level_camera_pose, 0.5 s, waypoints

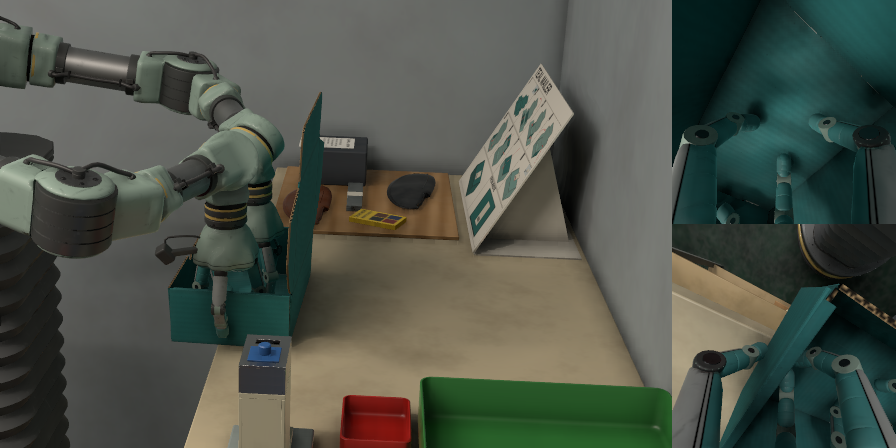R -137 678 1465, 0 100 -1, 10 0 100, 25, tips 0 -29 146, 13 11 142, -12 11 142. L -109 692 1615, 1 100 1, 48 -1 88, 59, tips 0 40 145, 34 -19 144, -29 -17 144. Base. Camera 707, 1 34 94, 100 -3 0
R466669616500600499510500600025t500500500i500500500m500500500 L473673654501600501548499588059t500500500i500500500m500500500 B500500500

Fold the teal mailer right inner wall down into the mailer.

R466669615500600500510500600004t500523492i486488492m514488492 L473677654500600500548500588063t500500501i500500502m495497502
